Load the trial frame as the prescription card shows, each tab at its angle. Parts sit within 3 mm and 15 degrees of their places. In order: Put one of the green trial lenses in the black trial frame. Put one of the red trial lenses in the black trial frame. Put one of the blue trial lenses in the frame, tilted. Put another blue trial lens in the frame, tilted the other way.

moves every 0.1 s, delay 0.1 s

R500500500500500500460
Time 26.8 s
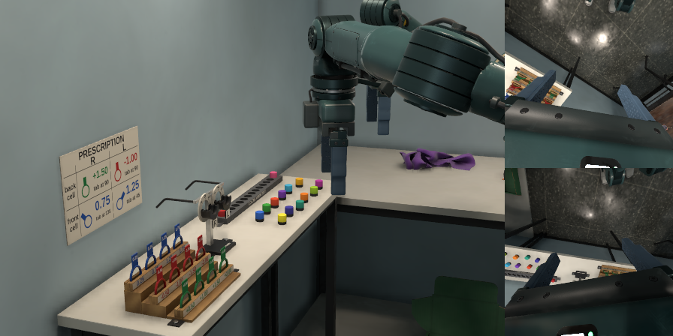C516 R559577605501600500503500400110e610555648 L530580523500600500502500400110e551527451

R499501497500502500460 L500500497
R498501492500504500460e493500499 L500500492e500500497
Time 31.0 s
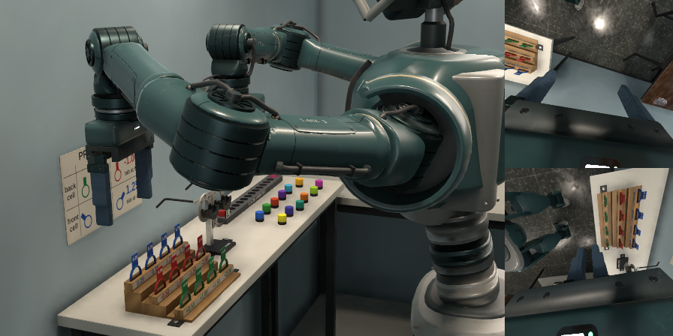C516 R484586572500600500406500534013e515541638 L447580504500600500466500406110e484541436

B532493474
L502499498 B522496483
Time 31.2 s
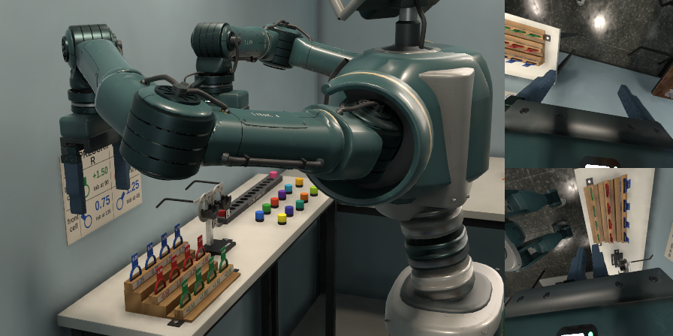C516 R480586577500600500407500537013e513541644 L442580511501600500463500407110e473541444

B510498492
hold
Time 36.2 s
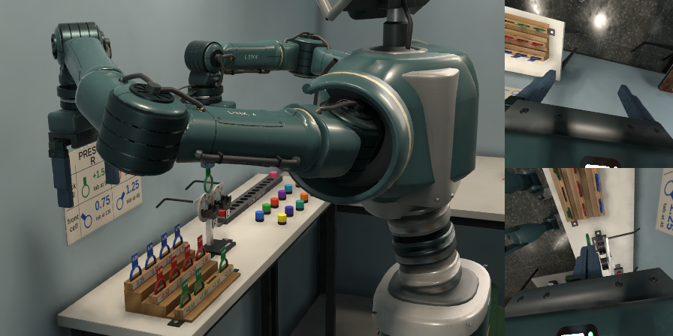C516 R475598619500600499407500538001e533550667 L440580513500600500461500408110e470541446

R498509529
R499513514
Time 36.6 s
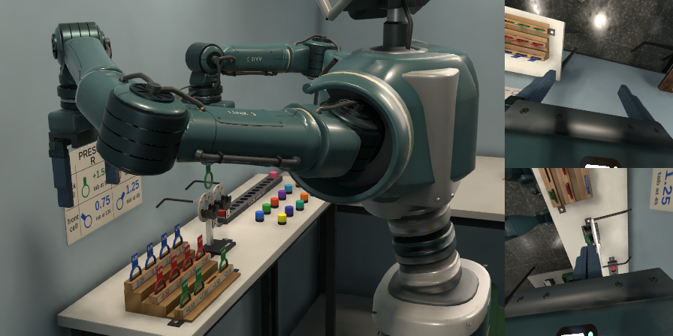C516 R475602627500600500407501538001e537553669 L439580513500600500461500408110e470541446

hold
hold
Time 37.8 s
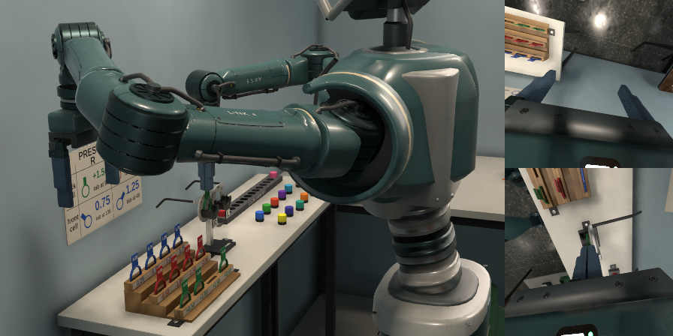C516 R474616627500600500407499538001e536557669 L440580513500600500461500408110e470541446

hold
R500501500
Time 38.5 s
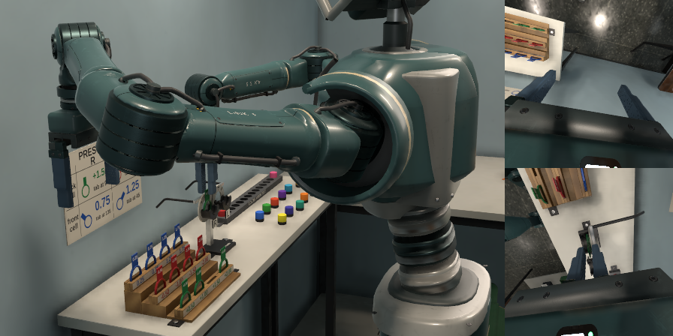C516 R474617627500600500407500538013e536558669 L439580513500600500461500408110e470541446

hold
hold
R500489500
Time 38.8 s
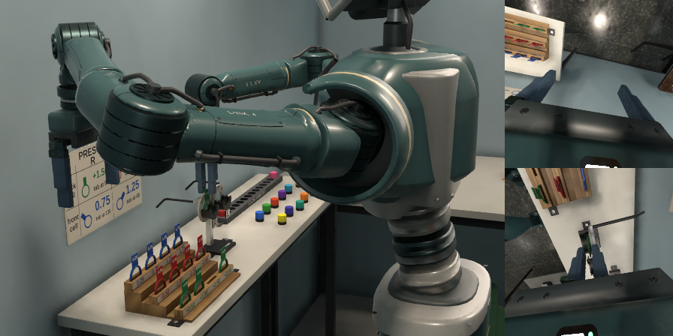C516 R474617627500600500407500538013e536558669 L440580513500600500461500408110e470541446

R499479497
R495479481
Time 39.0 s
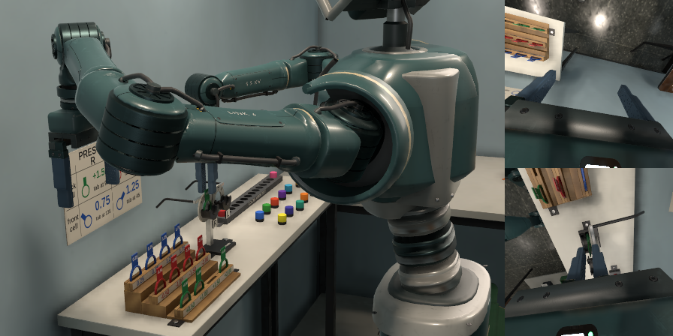C516 R474614627500600501407500538013e536556669 L439580513500600500461500408110e470541446

R491487463
R488498452500500500500
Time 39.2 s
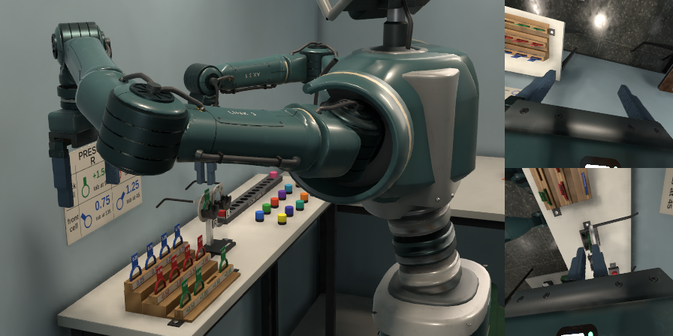C516 R472609619500600501407500538013e531555666 L440580513500600500461500408110e470541446

R487507448
R488512446
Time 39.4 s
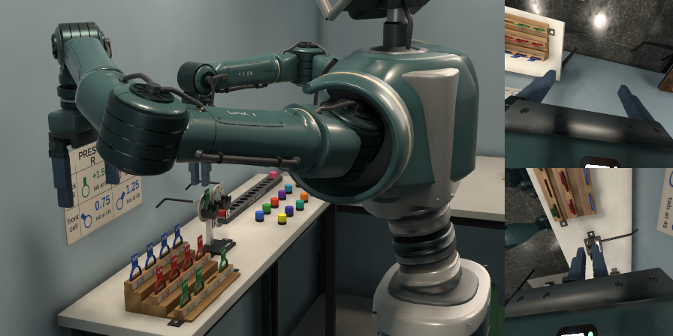C516 R469610608500600501407500538013e523555660 L439580513500600500461500408110e470541446

R488513446
R487513446
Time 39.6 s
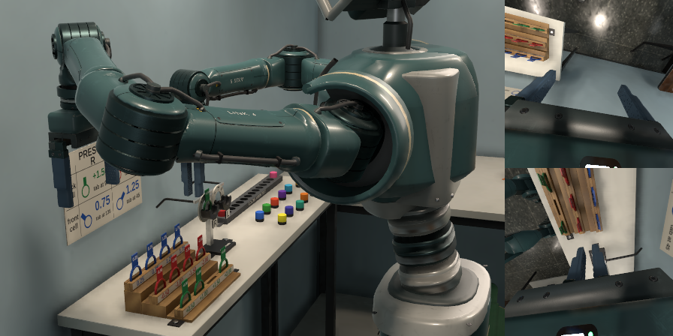C516 R467613597500600501407500538013e516557653 L440580513500600500461500408110e470541446

R487514447499500500500
R488516450
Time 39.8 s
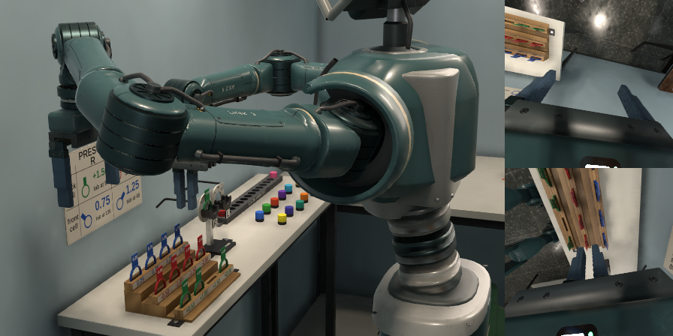C516 R464616586500600501407500538013e509558645 L439580513500600500461500408110e470541446

R489518456
R493520473
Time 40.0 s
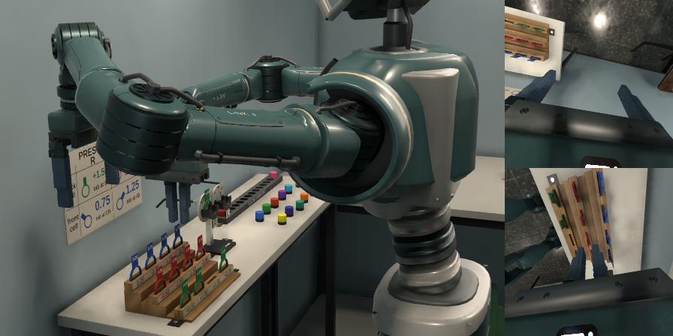C516 R462619578500600500407500538013e504561637 L439580513500600500461500408110e470541446

R497520488
R500513498
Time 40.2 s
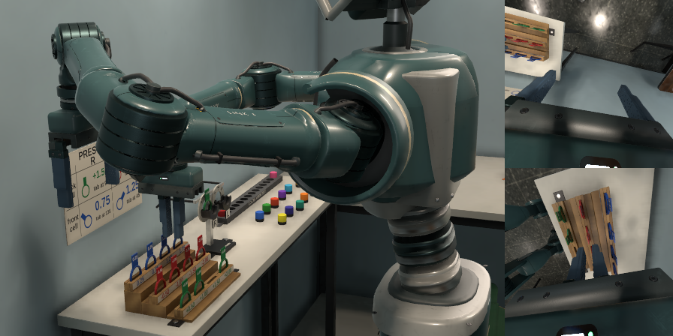C516 R461624573500600500407500538013e503563635 L439580513500600500461500408110e470541446

hold
hold
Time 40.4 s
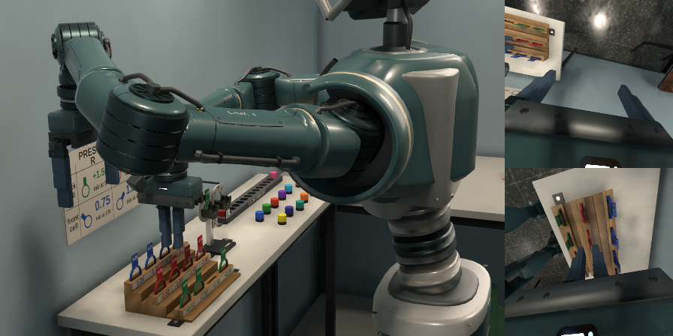C516 R461625573500600500407500538013e503564635 L439580513500600500461500408110e470541446

R500500500
R500501500
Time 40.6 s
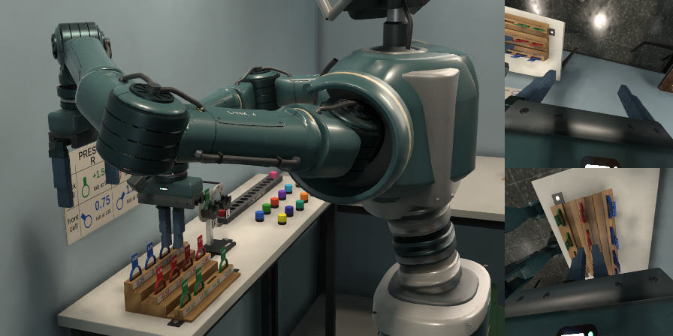C516 R461625573500600500407500538013e503564635 L439580513500600500461500408110e470541446

R500506500
R500512500
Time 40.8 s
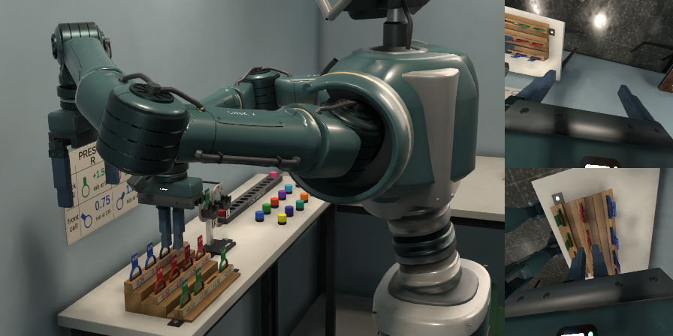C516 R461627573500600500407500538013e503564635 L440580513500600500461500408110e470541446

R500516500
R500514501
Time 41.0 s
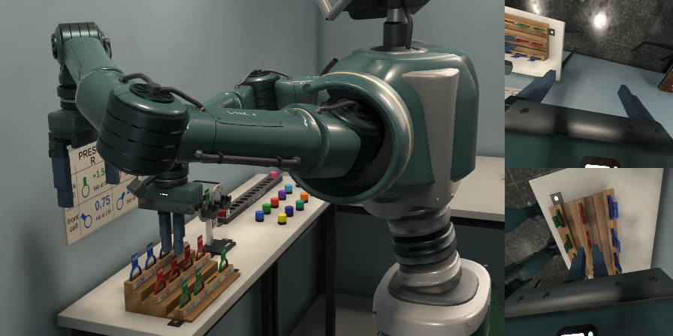C516 R461630573500600500407500538013e503566634 L439580513500600500461500408110e470541446

R499508501
hold
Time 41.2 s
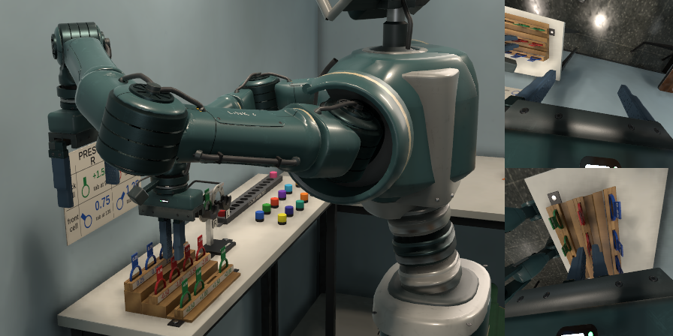C516 R461632573500600500407500538013e503567634 L439580513500600500461500408110e470541446

hold
R501500499500500500487
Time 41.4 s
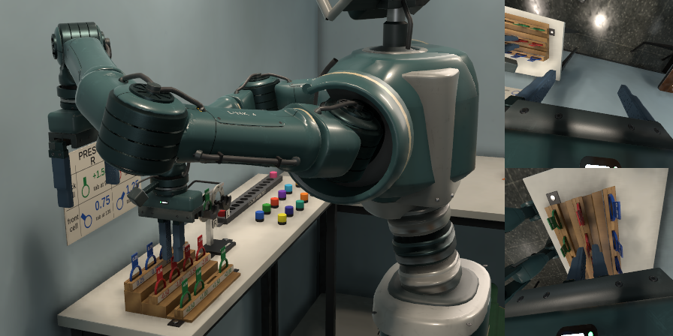C516 R461632573500600500407500538013e503567634 L439580513500600500461500408110e470541446

hold
R500500500
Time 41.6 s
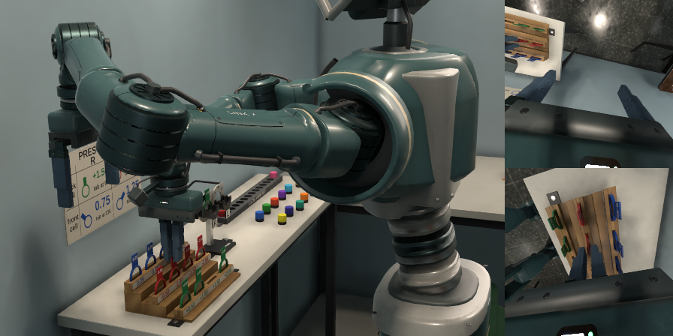C516 R461632573500600500407500538002e503567634 L440580513500600500461500408110e470541446

hold
hold
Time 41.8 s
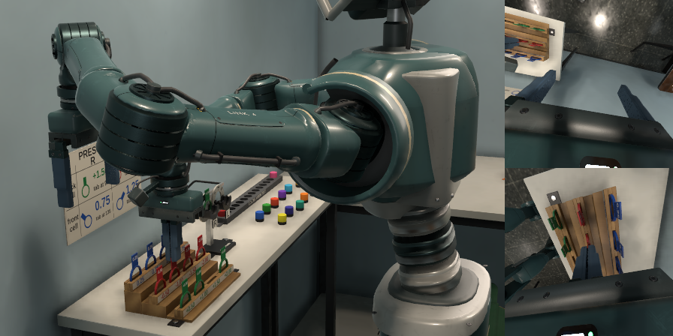C516 R461632573500600500407500538001e503567634 L439580513500600500461500408110e470541446

hold
R500490500
R500478500
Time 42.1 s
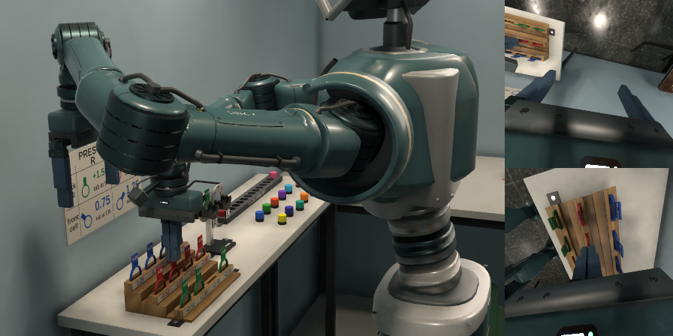C516 R461632573500600500407500538001e503566634 L439580513500600500461500408110e470541446

R500466500e499479502
R500458501
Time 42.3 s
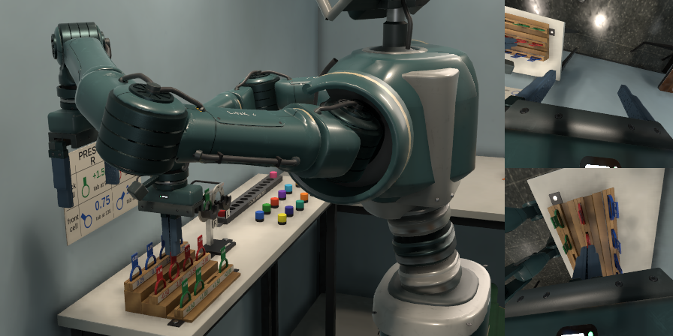C516 R461626573500600500407500538001e503562635 L439580513500600500461500408110e470541446

R501451503
R503450507
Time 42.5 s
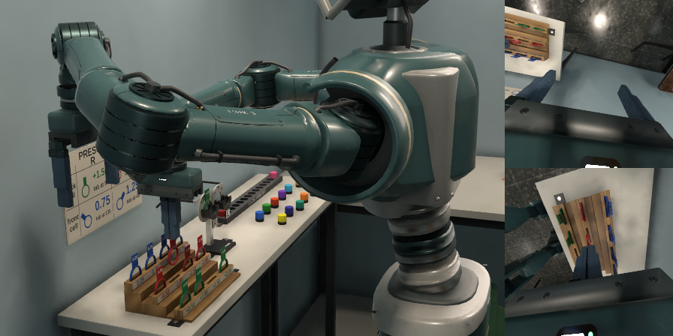C516 R461616573500600500408500538001e503557636 L439580513500600500461500408110e470541446

R506455521
R510466536
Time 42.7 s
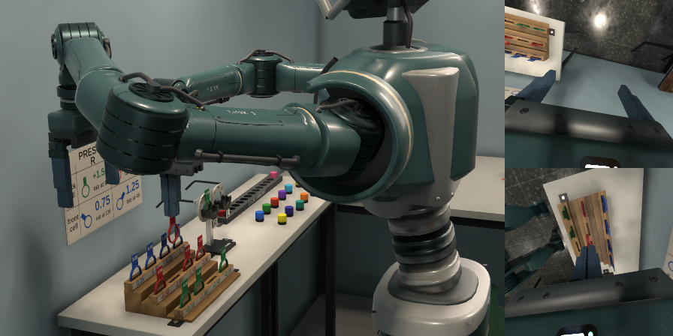C516 R462603577500600500408500538001e505552639 L439580513500600500461500408110e470541446

R513481547
R515494552
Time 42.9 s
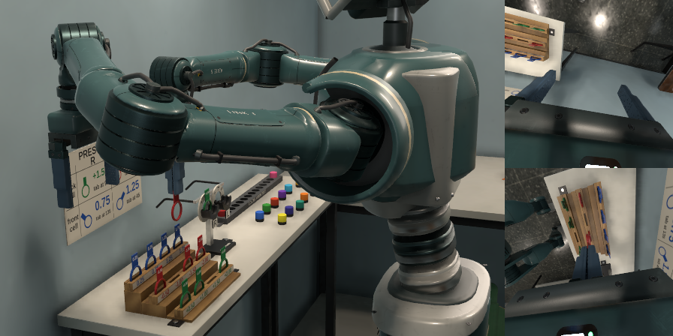C516 R464599584500600500408500538001e510550646 L439580513500600500461500408110e470541446

R516499554
R516500554
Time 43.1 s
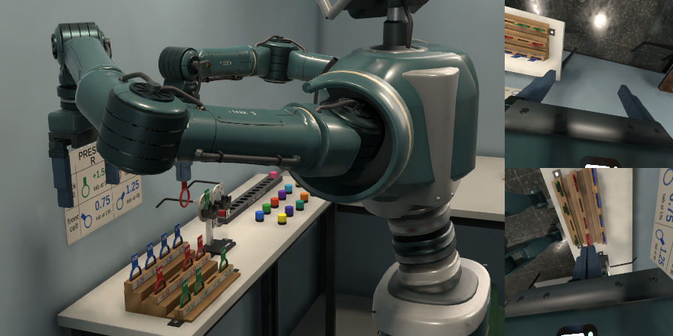C516 R467598596500600500408500538001e518550655 L439580513500600500461500408110e470541446

R515500554501500500500
R515500555
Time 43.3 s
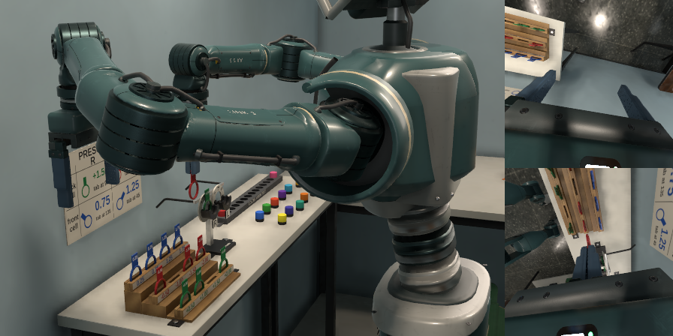C516 R471598610500600500408500538001e526551662 L439580513500600500461500408110e470541446

R515501554
R515501553
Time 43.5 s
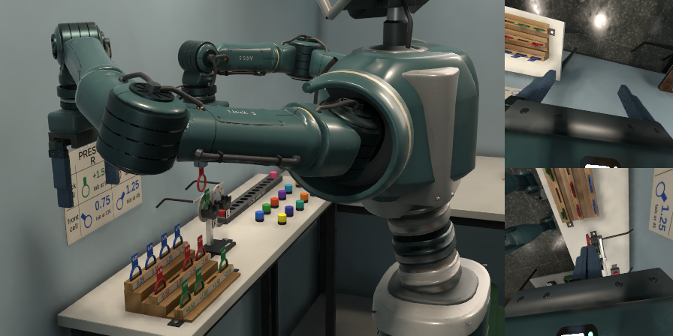C516 R475598622500600500408500538001e534552667 L439580513500600500461500408110e470541446

R515501552e537501518
R513502548e533501514
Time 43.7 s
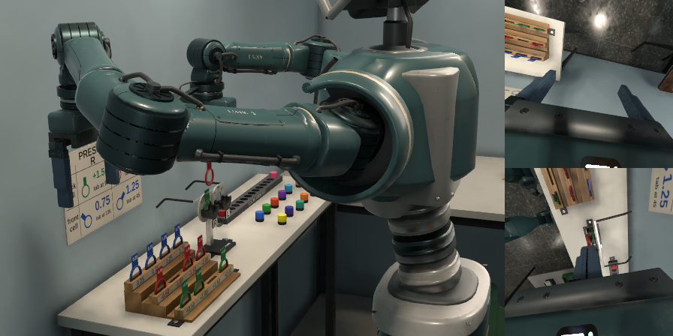C516 R478598633500600500408500538001e542552671 L439580513500600500461500408110e470541446

R509508533e521503508
R505514517e511506504
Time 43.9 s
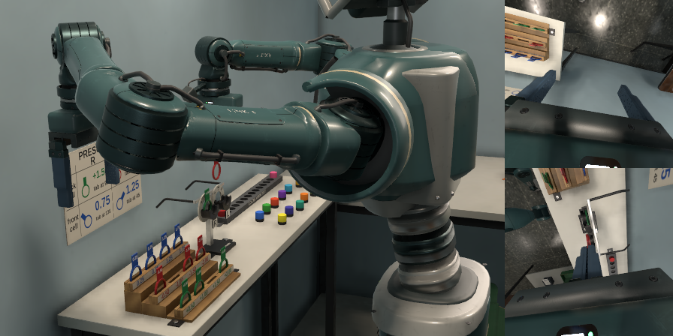C516 R480599640500600500408500538001e547553674 L440580513500600500461500408110e470540446

R501510505e503504501
R500504501e500501500
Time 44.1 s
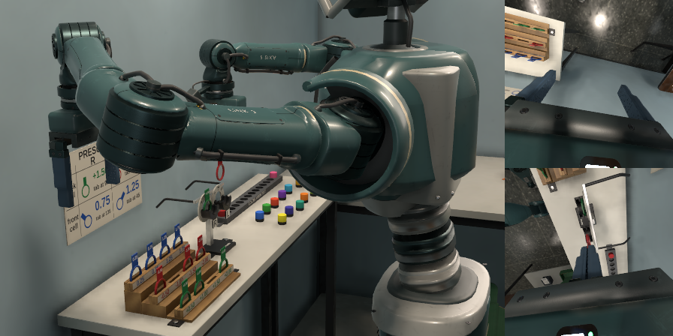C516 R481602642500600500408500538001e548554674 L439580513500600500461500408110e470541446

R500500500e500500500
Re500500500
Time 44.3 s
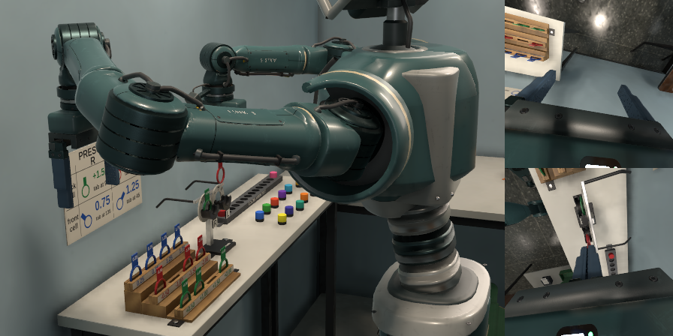C516 R480602642500600500408500538001e548554674 L439580513500600500461500408110e470540446

hold
hold
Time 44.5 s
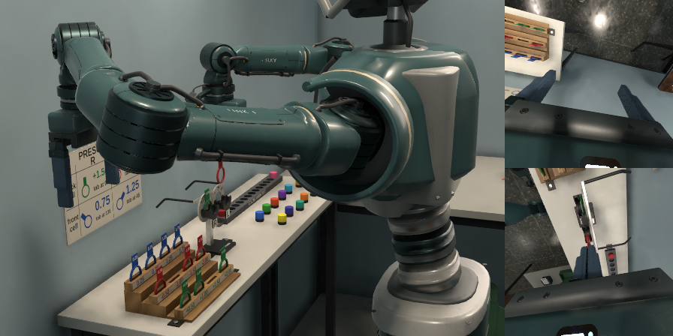C516 R481602642500600500408500538001e548554674 L439580513500600500461500408110e470540446

R499509500
R499518500
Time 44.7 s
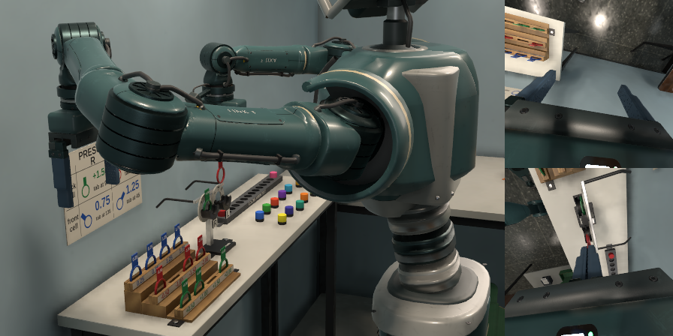C516 R480604642500600500408500538001e548554674 L440580513500600500461500408110e470540446

R499522500
R499520500
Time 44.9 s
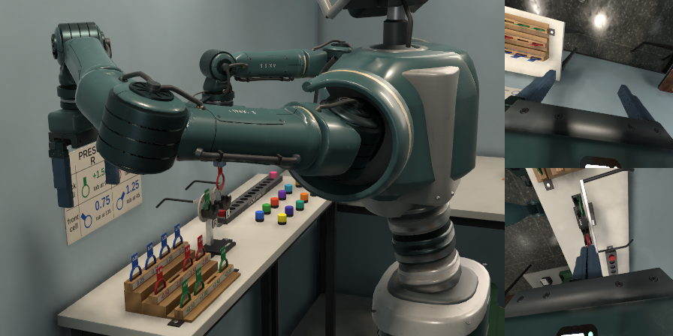C516 R480608642500600500408500538001e548556674 L439580513500600500461500408110e470540446

R499516500
R500514500
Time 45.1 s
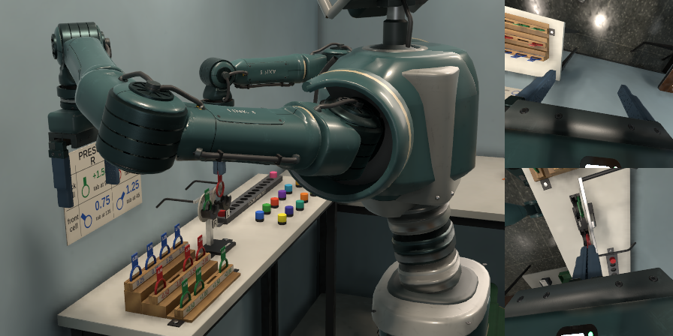C516 R480613642500600500408500538001e548558674 L439580513500600500461500408110e470540446

R500512500
R500511500
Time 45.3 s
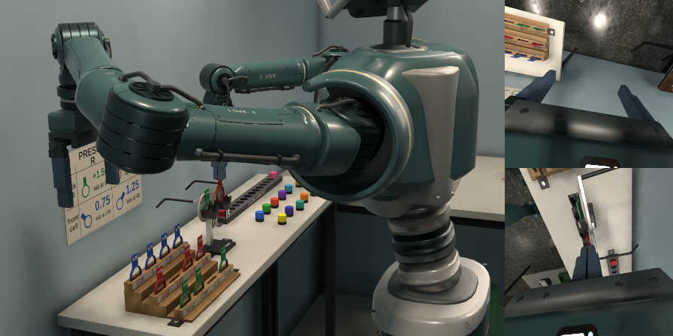C516 R480615642500600500407500538001e548559674 L439580513500600500461500408110e470540446

hold
R500502500
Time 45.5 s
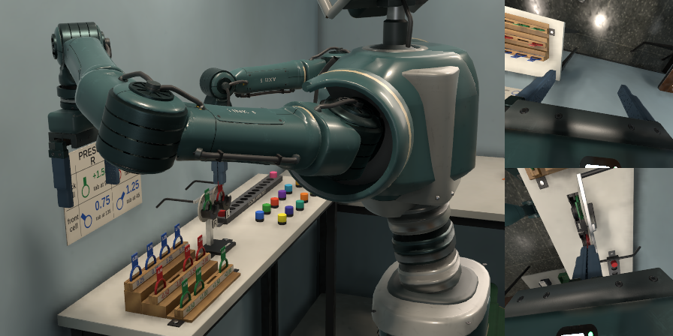C516 R480616642500600500408500538001e548559674 L439580513500600500461500408110e470540446

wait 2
R500500500500500500512
hold
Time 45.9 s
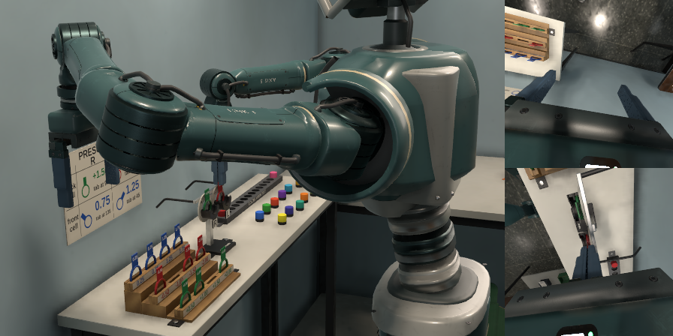C516 R480616642500600500408500538002e548559674 L440580513500600500461500408110e470540446

hold
hold
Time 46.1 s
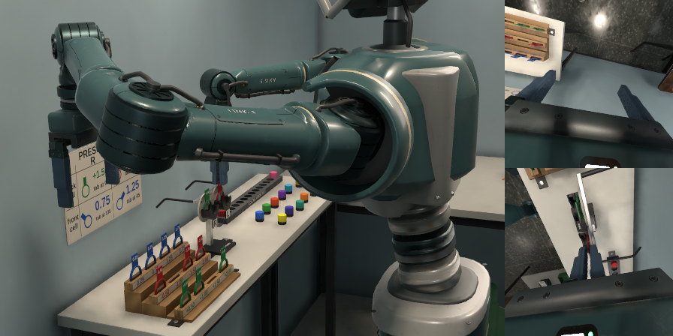C516 R480616642500600500408500538013e548559674 L439580513500600500461500408110e470540446

hold
hold
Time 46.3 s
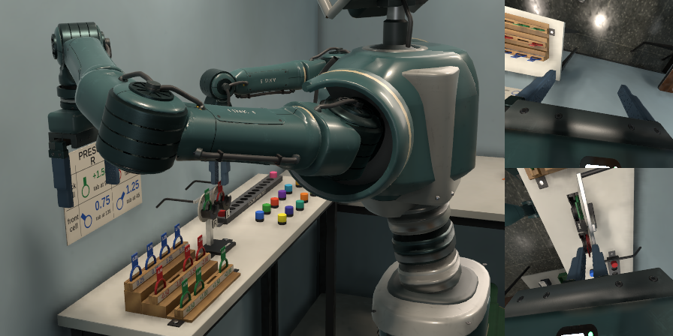C516 R480616642500600500407500538013e548559674 L439580513500600500461500408110e470540446

hold
hold
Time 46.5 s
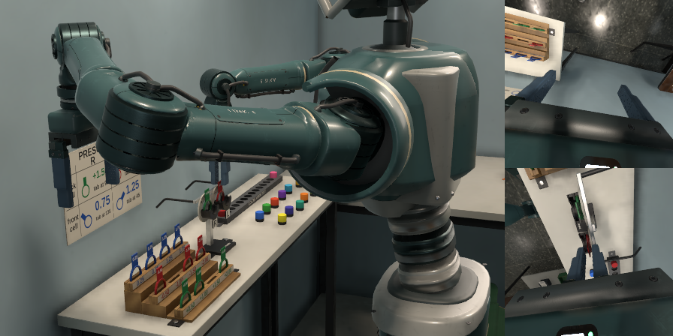C516 R480616642500600500408500538013e548559674 L439580513500600500461500408110e470540446

R500491500
R499482498
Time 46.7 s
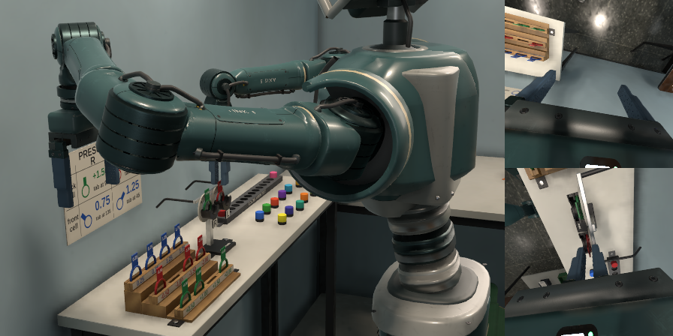C516 R480616642500600500408500538013e548559674 L439580513500600500461500408110e470540446

R493480486
R487484472e476492492
